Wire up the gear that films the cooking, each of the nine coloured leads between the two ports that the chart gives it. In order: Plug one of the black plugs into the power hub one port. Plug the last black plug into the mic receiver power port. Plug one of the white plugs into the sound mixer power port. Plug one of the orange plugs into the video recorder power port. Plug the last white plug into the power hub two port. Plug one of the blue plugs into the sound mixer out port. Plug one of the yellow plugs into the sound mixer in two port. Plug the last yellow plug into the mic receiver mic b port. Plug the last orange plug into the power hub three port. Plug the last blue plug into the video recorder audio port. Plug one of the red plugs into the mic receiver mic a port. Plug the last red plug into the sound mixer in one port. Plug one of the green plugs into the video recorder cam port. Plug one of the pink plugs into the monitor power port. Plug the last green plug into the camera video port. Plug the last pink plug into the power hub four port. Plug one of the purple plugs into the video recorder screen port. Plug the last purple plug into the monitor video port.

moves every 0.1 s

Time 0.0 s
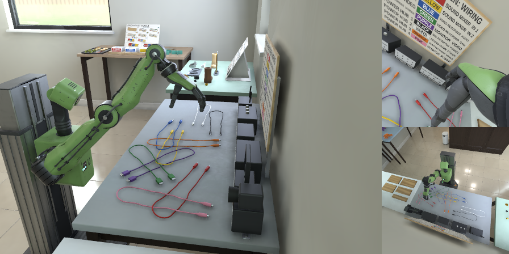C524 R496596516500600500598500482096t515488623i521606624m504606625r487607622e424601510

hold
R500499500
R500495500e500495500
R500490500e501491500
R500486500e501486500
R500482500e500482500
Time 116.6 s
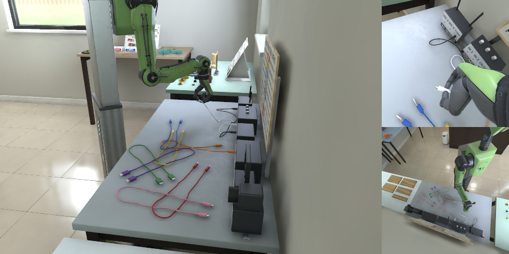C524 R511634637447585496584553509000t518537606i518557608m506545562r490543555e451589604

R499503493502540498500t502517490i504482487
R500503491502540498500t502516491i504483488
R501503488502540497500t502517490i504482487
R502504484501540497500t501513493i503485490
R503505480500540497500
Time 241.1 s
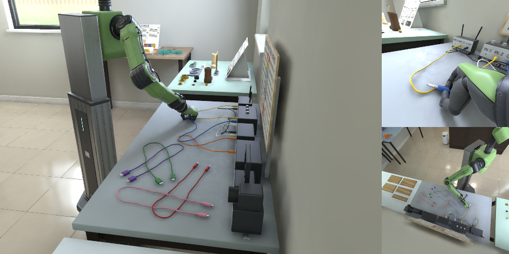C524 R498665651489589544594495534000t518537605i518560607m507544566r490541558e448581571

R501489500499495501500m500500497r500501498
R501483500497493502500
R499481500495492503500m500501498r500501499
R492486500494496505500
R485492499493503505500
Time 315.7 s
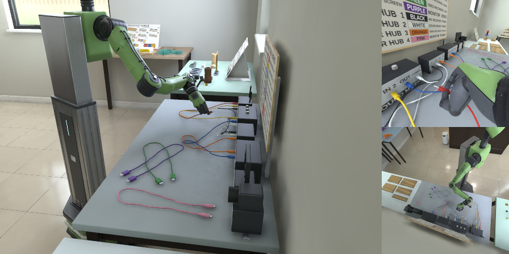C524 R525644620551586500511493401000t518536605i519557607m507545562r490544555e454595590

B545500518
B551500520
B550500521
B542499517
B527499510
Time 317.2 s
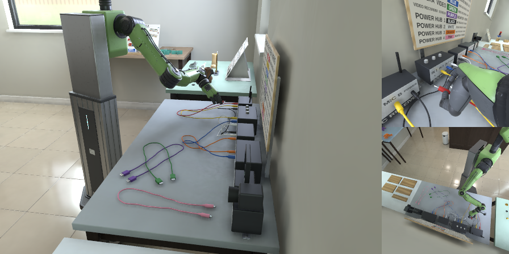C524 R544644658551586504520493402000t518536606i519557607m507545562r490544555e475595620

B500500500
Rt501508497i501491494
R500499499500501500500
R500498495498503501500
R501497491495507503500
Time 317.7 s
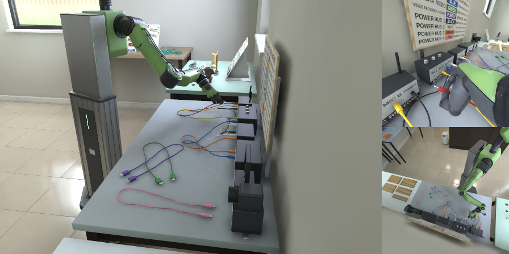C524 R544644657551586502518492402000t518535606i519556607m507545563r490544555e476595620

R505496485492512505500
R510497480491515507500
R518501476491518509500
R524508473493518511500
R517518477497513509500t501509496i502490494
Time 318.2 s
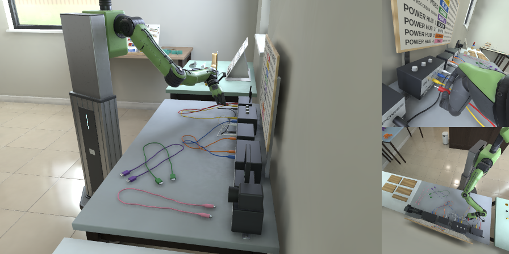C524 R550645645535591478494479402000t518536606i519556607m507545563r490544555e482596632

R507526483500507505500t502511495i503488493
R500526490502502502500t502513494i503487491
R500520495502499500500t502515493i503485490
R500512499t503517491i504484488
Rt502513494i503487491m500500499
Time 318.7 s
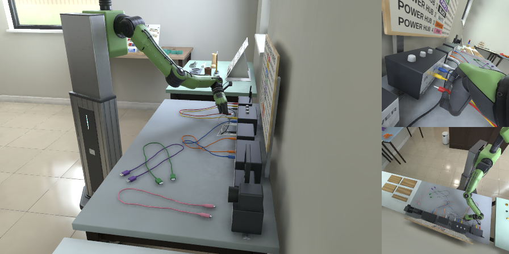C524 R552656640529593478490480403000t518536606i519556608m507545563r490544555e482598636

Rt502508497i502490494
R500500501500500500500i502491494
hold
hold
R500499500
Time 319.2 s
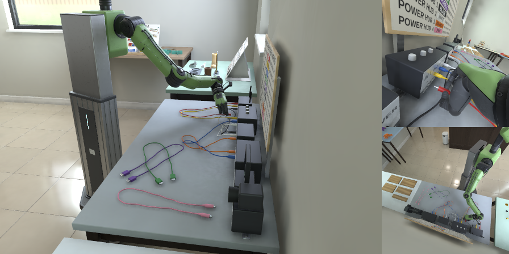C524 R552656641529593478490480402000t518536606i519556608m507545562r490544555e481599636

hold
R503499499
R508500498501501501500
R511500498501503501500
R509500498501503501500
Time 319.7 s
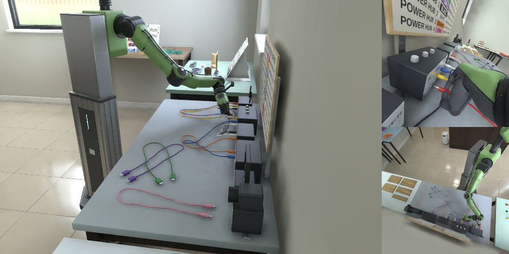C524 R555656640528594478488481403000t518535606i519556608m507545562r490544555e483598638

R505500499501502501500
R502500499500501501500
hold
hold
R501500500
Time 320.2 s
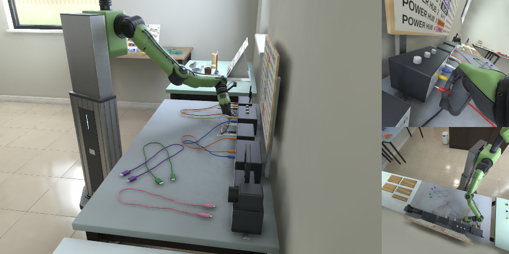C524 R556656640526594479486482403000t518535606i519556608m507545562r490544555e485597640

R502500500
R504500500501499500500
R504500500
R503500500
R503499500
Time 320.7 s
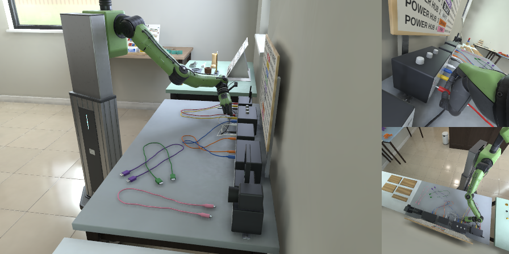C524 R558656639526594480487482402000t518535606i519556608m507545562r490544555e485597641

R503499500501500499500
R503500500
Rt502510495i503489493m500500501
R502500500t502512494i503487491
Rt502514493i503486490
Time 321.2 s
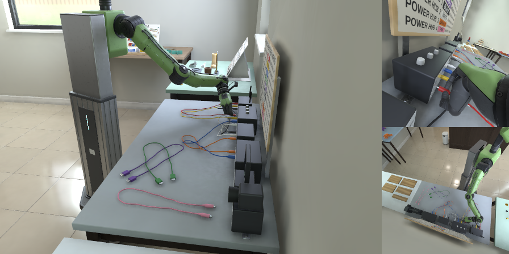C524 R558656639527594480487483402000t518536606i519556608m507545563r490544555e485597641

Rt503516492i504484489
Rt503519490i504482487
R504499500
R506499500501500500500
R507500500i504481486
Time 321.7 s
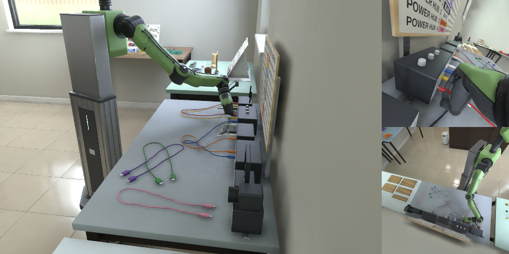C524 R559656639527594481487484402000t517537606i519557608m507545563r490544555e486596642

R506500500501500500500
R505500500501500500500
hold
hold
hold
R506499501
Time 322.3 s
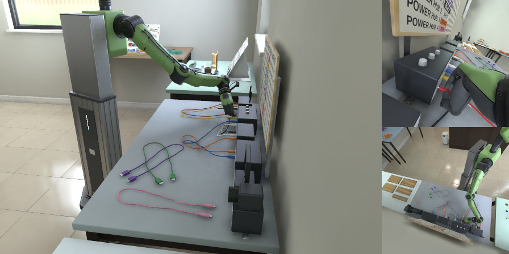C524 R560657639527594481486484402000t517537606i519557608m507545563r490544555e487596642

R508499502501500500500
R509499502502500499500
R510500501
R508500501501499500500
Rt504518488i504481487
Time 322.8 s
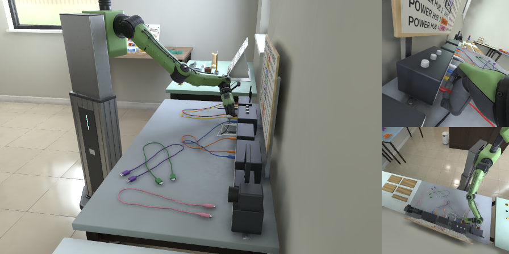C524 R561656639527595482486486402000t516537606i519557608m507545563r490544555e488595644

hold
hold
R503500501500499500500
R500500501499499500500t503514492i503485491
Rt501505497i501494497
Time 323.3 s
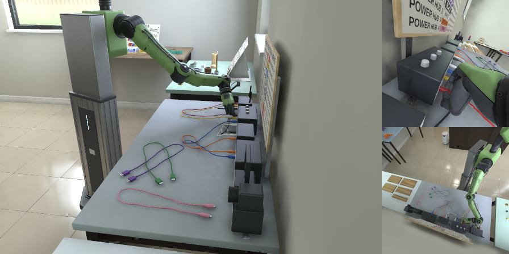C524 R561656639527594482486485402000t516537606i519557608m507545563r490544555e487595643

R500499503500499501500t500499500i500501500
R498493504499500502500t500498500i500502500
R495487506498501502500t500496502i500502500
R491482512498499499500t500495501i500503499
R488480517499496495500t500495500i499505499m500499505r500498504
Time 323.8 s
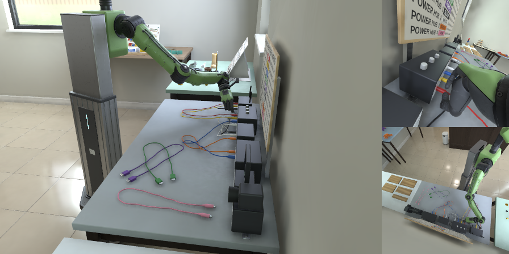C524 R559651643527594480488483402005t516533607i518561608m507545563r490544556e487595642

R487482523502490490500t501496499m500499506r500499505
R489486527505485487500m500500506r500499505
R491491527507484487500t501499500m499500506r500499506
R493494525508486489500m499499505
R495496521507489492500m500499504r500499504
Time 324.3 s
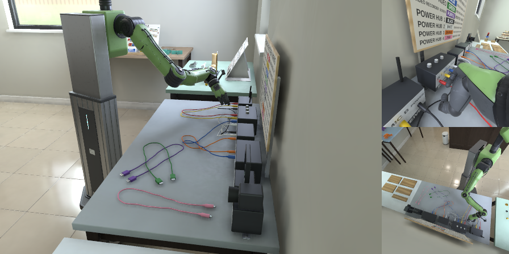C524 R555644657549587498509493401009t517530606i517565608m506543573r490541564e480597629

R496498515506492495500i500499500m500500502r500499502
R498499508503495497500
hold
hold
R500500501
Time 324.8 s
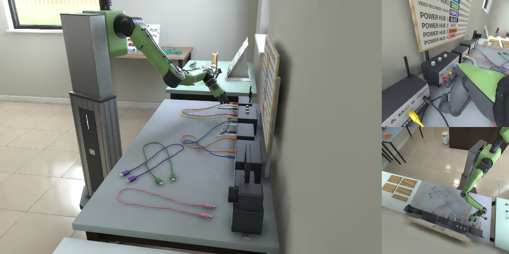C524 R554644659552585504514496401009t517530606i518564608m506543574r490540566e479596626

R500500501
hold
B500500498
B499500492
B497500482
B495500472
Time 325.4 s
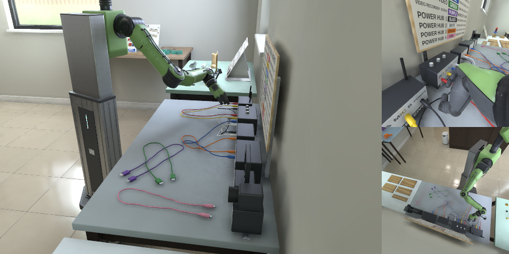C524 R554644656552585503512496401009t517530606i518564608m506543574r490540566e478596624

R499500498 B493500462
B492500454
B491500446
R500500500500501500500 B490501439
B488501432
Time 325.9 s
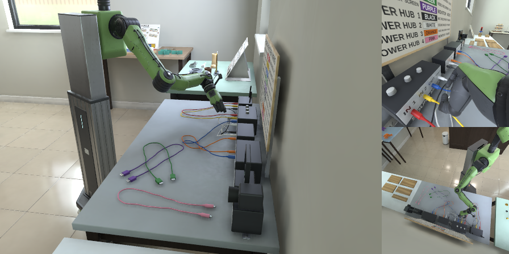C524 R546644622552585494494496400009t517530606i518564608m506543574r490540566e466596605

R499500499 B487501427
B486501423
B486501419
B485501416
B485501415
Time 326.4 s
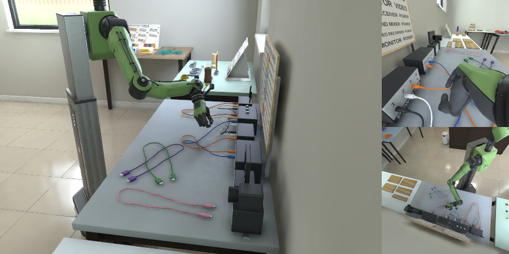C524 R521644573548585479466496406009t517530606i518564608m506543574r490540566e440596578

B485501414
B486501415
B486501417
B486501421
B487501426
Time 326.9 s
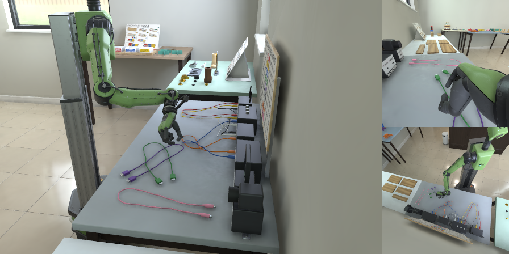C524 R481644530540585466440496420009t517530606i518564608m506543574r490540566e405596560

B488501431
B489501437
B490501445
B492501453
R501499501 B493501461
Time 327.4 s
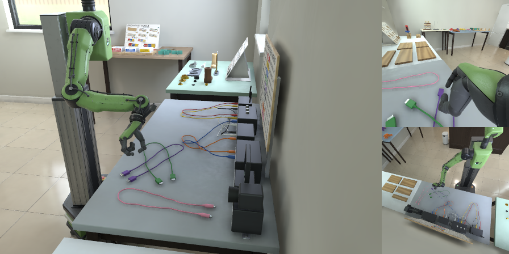C524 R444644507532585458424496435009t517530606i518564608m506543574r490540566e377596553

B495500469
B496500479
B498500489
R501499501500499500500 B503500497
B514500502
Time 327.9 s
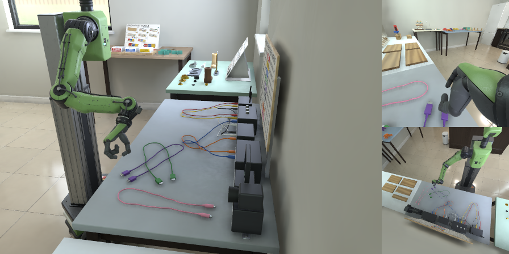C524 R433644502529585456420497440009t517530606i518564608m506543574r490540566e368596552

R502500500 B529500505
B543501507
B553501509
B559501509
B561501508
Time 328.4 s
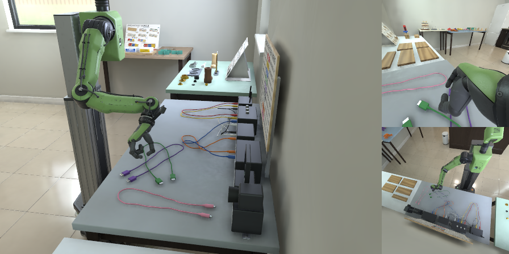C524 R460644503530585457422496438009t517530606i518564608m506543574r490540566e393596551

B557501509
B550500508
B539500506
B524500504
hold
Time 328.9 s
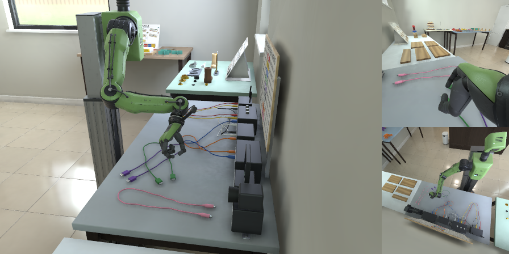C524 R488644503531585458424496436009t517530606i518564608m506543574r490540566e419596550

hold
hold
hold
hold
hold
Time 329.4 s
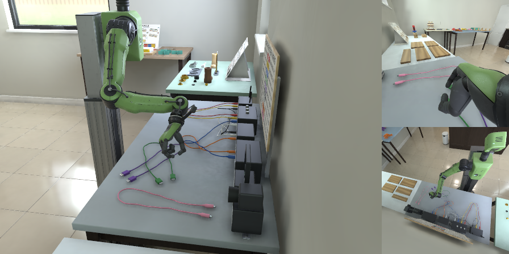C524 R487644503531585458424496436009t517530606i518564608m506543574r490540566e419596550

hold
hold
hold
hold
R499504501501505500500t500498500i500502500
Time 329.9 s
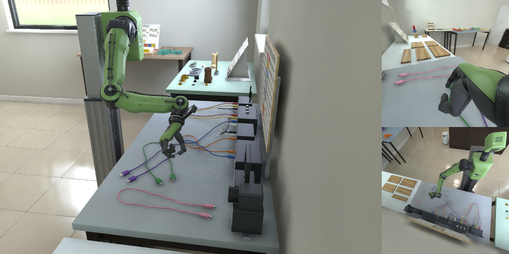C524 R487644503531585458424496436009t517530606i518564608m506543574r490540566e419596550

R497508502502510500500
R495514504504517500500
R494519505505522500500
R493522505505524501500
R493521505505523502500
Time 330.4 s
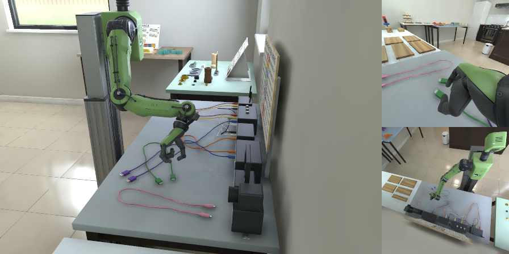C524 R484652505518588456408500462012t517528606i518566608m506544574r490540566e429601555

R494516505504518503500
R496511504503513502500
R497506502
hold
R499500500500500500500
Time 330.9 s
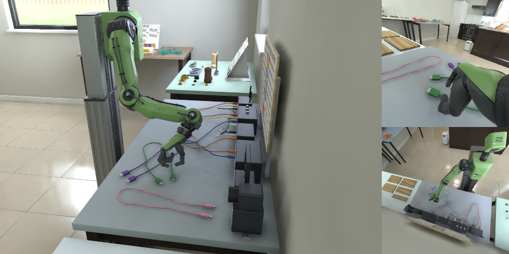C524 R482657507507590458402498481012t517528606i518566608m506544574r490540566e437602559

hold
R500500499
R501503496
R501506491
R501510489501500499500
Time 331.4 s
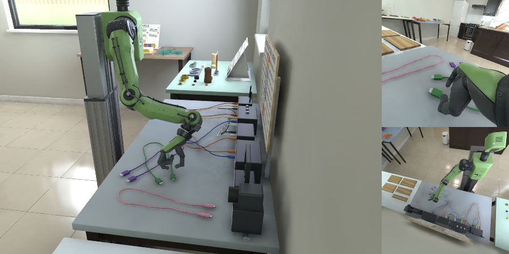C524 R482659504507591458402499481012t517528606i518566608m506544574r490540566e438602558

R502512488501500499500
R501513492502500499500
R501512495501500499500
R501508498
R500505499500500499500
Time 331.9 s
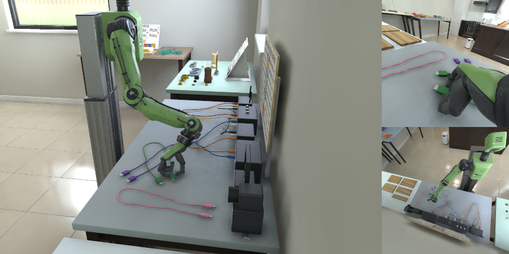C524 R482665501509591460402501481012t517528606i518566608m506544574r490540566e442601559

hold
hold
hold
R500500501t500505500i500495500
hold
Ri500495500
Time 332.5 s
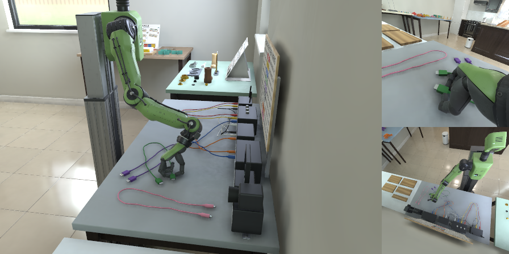C524 R482665501509591460402502481007t517531606i518563609m506544574r490540566e442601559

Rt500501499i500497498
Rt501508495i502490494m500500498r500500498
Rt502515492i504484490m500500497r500500497
Rt502518491i504482489m500500497
Rt502518491i501481489m500500497r500500497
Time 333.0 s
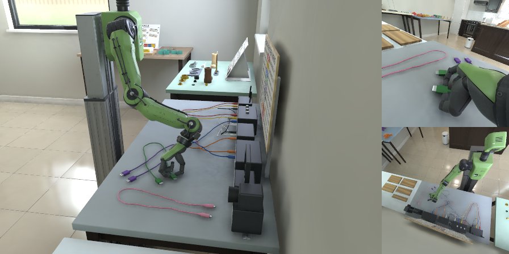C524 R482665501509591460402502481006t517532606i522562608m506544571r490540563e442601559

Rt503519490m500500497r500500497
Rm500500497
Rm500500497r500500497
hold
R500497500m500500497r500501497
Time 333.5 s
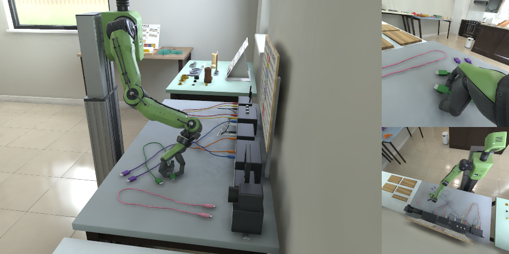C524 R482665501509591460402502481006t517532606i518562608m506544567r490540559e442601559

R500492500500501501500
R501486500500502502500m500500497
R502479500500502503500m500501498r500501499
R506474498500499503500
R512470495502494502500
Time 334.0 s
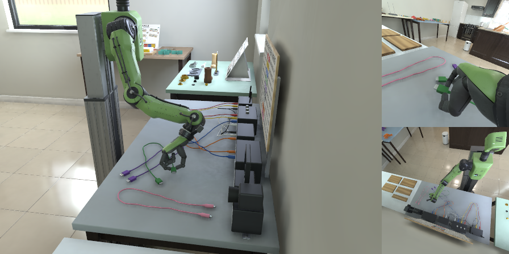C524 R484656500506592460402498481007t517532606i518562608m506545563r490542556e442599557

R519471493504488501500t503519489r500501499
R526476491505481501500
R529482489506478500500
R528488490505478500500
R523492492503482499500
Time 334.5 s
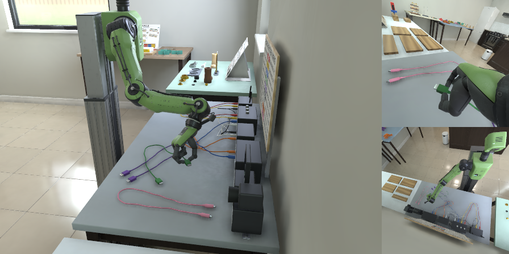C524 R497646496516595473414500449007t518532606i518562608m506545563r490543556e445595554

R518494494502486499500
R512496496501491500500
hold
hold
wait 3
R501500500500500500500
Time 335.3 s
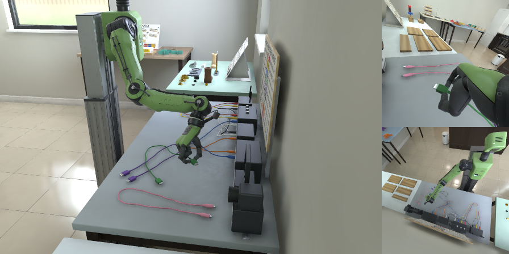C524 R502644495519595476420501441007t518532607i518562608m506545563r490543556e446594553

hold
hold
hold
B499500504
B495500517
B489500535
